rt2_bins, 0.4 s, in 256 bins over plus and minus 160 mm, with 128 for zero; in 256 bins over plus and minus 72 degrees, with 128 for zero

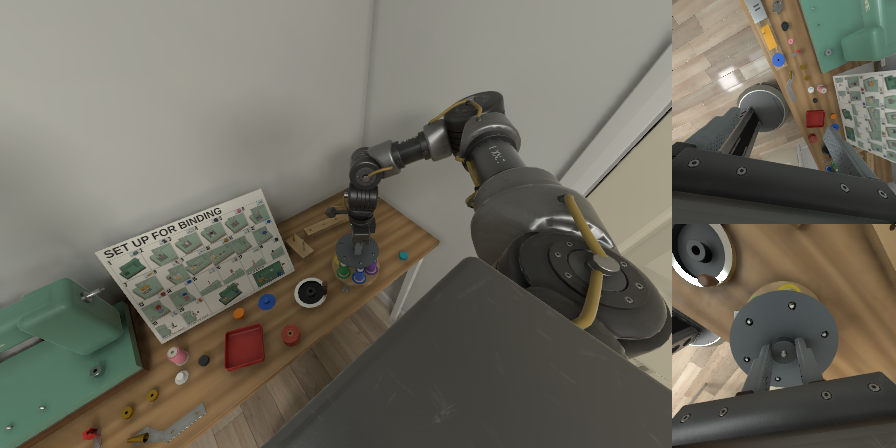R 449 -410 118, 0 0 -100, 79 -61 0, 30. L 380 280 482, 0 0 -100, 78 -62 0, 110. Base. Camera 112 -50 745, 53 -43 -73, -63 -78 0

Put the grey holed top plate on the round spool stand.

0 128 128 126 128 128 128 162 128 128 128 128 128 128 0 128 128 128
